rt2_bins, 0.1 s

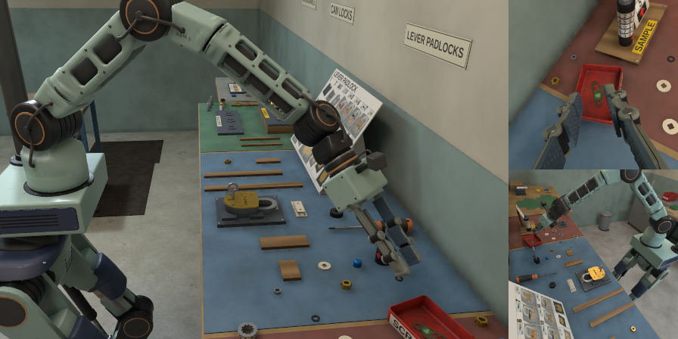R 697 -358 132, 47 -54 -70, -76 -65 -1, 32. Base. Camera 362 -940 590, 11 90 -43, 99 -12 1

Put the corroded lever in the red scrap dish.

0 128 129 128 128 128 128 196 128 128 128
